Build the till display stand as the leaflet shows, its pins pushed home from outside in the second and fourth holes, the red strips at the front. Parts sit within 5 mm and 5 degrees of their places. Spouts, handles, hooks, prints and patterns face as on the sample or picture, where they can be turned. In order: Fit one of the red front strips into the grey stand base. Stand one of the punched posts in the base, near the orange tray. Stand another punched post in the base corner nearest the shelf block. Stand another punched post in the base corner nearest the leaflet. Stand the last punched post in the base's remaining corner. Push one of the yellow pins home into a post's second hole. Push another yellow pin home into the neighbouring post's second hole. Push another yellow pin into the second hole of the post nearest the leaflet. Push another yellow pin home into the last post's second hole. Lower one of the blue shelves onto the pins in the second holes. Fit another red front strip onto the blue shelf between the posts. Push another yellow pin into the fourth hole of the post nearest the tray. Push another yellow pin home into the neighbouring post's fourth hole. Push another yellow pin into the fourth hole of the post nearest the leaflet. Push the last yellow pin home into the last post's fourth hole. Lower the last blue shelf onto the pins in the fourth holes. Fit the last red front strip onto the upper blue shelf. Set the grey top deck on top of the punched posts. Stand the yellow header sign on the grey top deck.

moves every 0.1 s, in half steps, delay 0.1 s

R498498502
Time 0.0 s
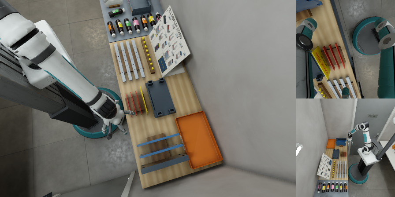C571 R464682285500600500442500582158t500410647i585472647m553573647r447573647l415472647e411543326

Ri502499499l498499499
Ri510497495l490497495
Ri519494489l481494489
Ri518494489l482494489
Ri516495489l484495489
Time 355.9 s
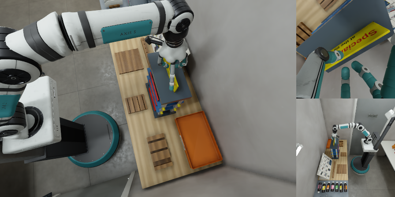C571 R530629335514599502596486524027t500478647i612464629m513517647r487517646l388464630e426564296

R448470448t500489500m507509500r494509500
R432474436t500489500m507510500r493510501
R422480430t500489500m507510500r493510501
R418484426t500491500m506509500r494509500
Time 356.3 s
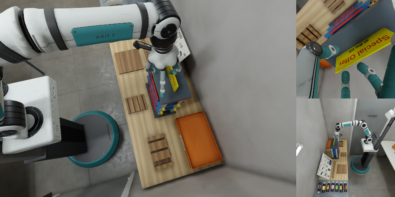C571 R518624324514599502596486524054t500465647i612464629m520528647r480528647l388464630e415555290

R418486426
R418488426m502503500
R422488430r499501500
R439490444
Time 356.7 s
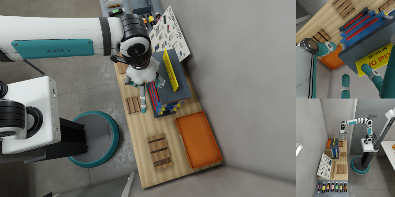C571 R501621308514599502596485524070t500458647i612464629m525535647r475535647l388464630e396545282

R460492462
R482496483
R494498494
hold
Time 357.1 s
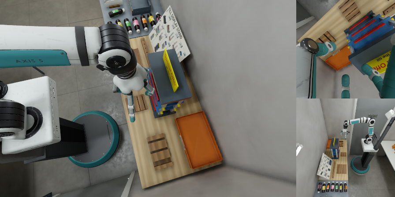C571 R493620302514599502596486524070t500457647i612464629m525535647r475535647l388464630e386542278

hold
R499524494500508500500t500501500m499499500r501499500
R500556491502516499500
R501584488501522497500
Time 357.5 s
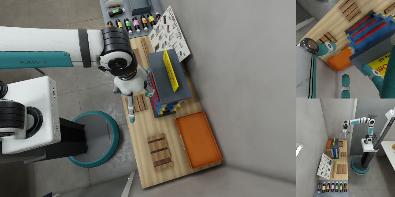C571 R493624302514599501597486520069t500458647i612464629m525535647r475534647l388464630e387542278

R501600488501528497500
R500608487501530497500
R500610487501532497500
R500608487501532497500
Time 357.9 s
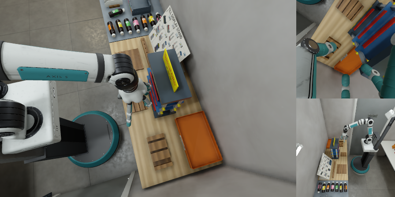C571 R494649299516599498599484496068t500458647i612464629m524534647r476534647l388464630e394544280

R498608488499530498500
R497608486498530496500
R497608486500532496500
R497608486500532496500
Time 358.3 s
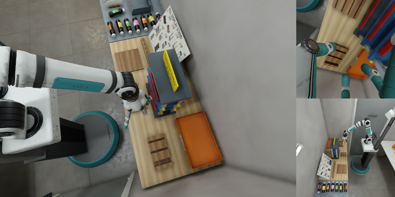C571 R494670297516598494596483476068t500458647i612464629m524534647r476534647l388464630e402547282

R500610487501530497500
R498608488501530497500
R498608488500532496500
R498608488500532496500
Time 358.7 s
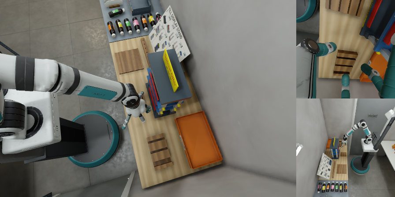C571 R494695294516598490587481455068t500458647i612464629m524534647r476534647l388464630e417555285

R501608488500532496500
R504608491498534496500
R511606494498536496500
R526596502495536496500
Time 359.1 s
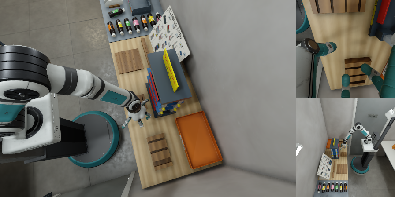C571 R495719292515598485573479435068t500458647i612464629m524534647r476534647l388464630e433568289

R540582511493534495500
R541558514491526496500
R536534513492518498500
R522514507
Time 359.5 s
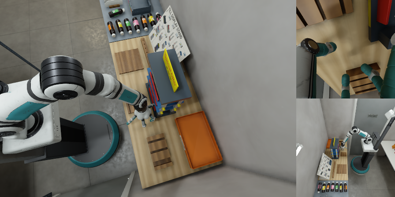C571 R503735294513596476556473422068t500458647i612464629m524534647r476534647l388464630e445585295

R505502502499502498500
hold
R499498498
hold
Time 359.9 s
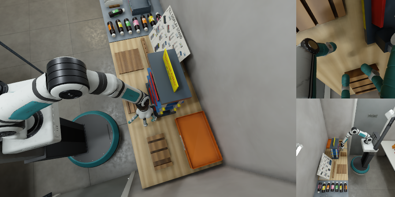C571 R505736295514596475554472421068t500458647i612464629m524534647r476534647l388464630e446589296

R499502498
R499506498
R499514498
R499520498
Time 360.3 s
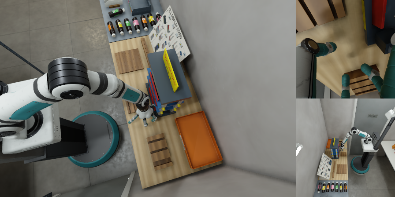C571 R505738295514596475554472421068t500458647i612464629m524534647r476534647l388464630e447589296

R496514497
R494504497
R491500496
R491498496
